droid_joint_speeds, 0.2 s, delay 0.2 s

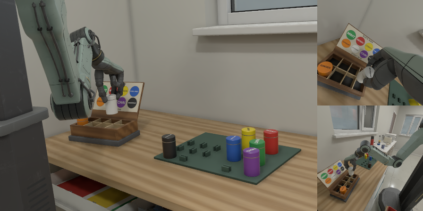R joints -28 26 96 -22 -91 31, 667 243 979, 0 0 -100, 98 -17 0, 37, tips 20 26 149, 31 83 150, 8 82 150, -14 52 67. Torso joints 692. Base. Camera -542 -577 1274, 87 44 -23, 43 -90 -8

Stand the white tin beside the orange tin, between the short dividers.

[-0.23, 0.15, -0.29, -0.11, 0.04, 0.24, 0.81, 0.000, 0.000, 0.000, 0.000, 0.000, 0.000, 0.000, 0.000, 0.000, 0.000, 0.000, 0.000, 0.000, 0.000, 0.000, 0.00]
